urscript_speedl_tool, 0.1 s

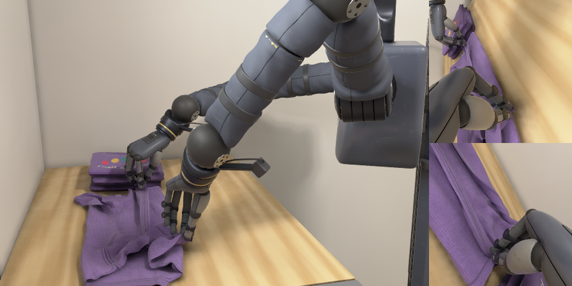R -193 388 1197, -23 97 9, -77 -12 -63, 0, tips 13 42 124, 22 50 126, 3 50 125, -13 47 121, -27 49 109. L -58 385 887, -22 97 -3, 16 1 -99, 0, tips 15 -40 126, 22 -50 126, 9 -51 127, -13 -47 122, -28 -49 109. Base. Camera 1226, 0 23 97, 100 2 0

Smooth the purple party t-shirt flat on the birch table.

speedl(in_tool([0.000, 0.000, 0.000, 0.00, 0.00, 0.00]), a=5) # right
rq_move(254) # right
set_thumb([0.000, 0.000, 0.000]) # right
set_index([0.000, 0.000, 0.000]) # right
set_middle([0.000, 0.000, 0.000]) # right
set_ring([0.000, 0.000, 0.000]) # right
set_little([0.000, 0.000, 0.000]) # right
speedl(in_tool([-0.027, 0.000, -0.043, -0.02, 0.09, -0.04]), a=5) # left
rq_move(255) # left
set_thumb([0.000, 0.000, 0.000]) # left
set_index([0.000, 0.000, 0.000]) # left
set_middle([0.000, 0.000, 0.000]) # left
set_ring([0.000, 0.000, 0.000]) # left
set_little([0.000, 0.000, 0.000]) # left
set_base([0.000, 0.000, 0.00])
